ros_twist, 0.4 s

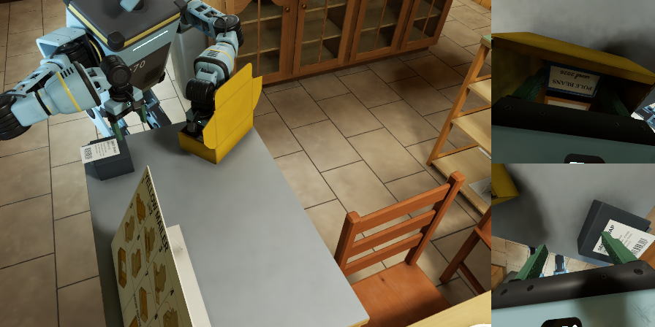R 339 -285 124, 0 0 -100, 1 -100 0, 93. L 501 -120 26, 1 0 -100, -100 -8 -1, 90. Base. Camera 1200 -835 946, -41 56 -72, 81 59 -1

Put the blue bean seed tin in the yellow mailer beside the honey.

right_twist: {linear: {x: 0.019, y: 0.022, z: 0.000}, angular: {x: 0.08, y: -0.05, z: -0.28}}
right_gripper: {position: 0.093}
left_twist: {linear: {x: 0.000, y: 0.000, z: -0.006}, angular: {x: 0.00, y: 0.00, z: 0.00}}
left_gripper: {position: 0.100}
cmd_vel: {linear: {x: 0.000, y: 0.000}, angular: {z: 0.000}}
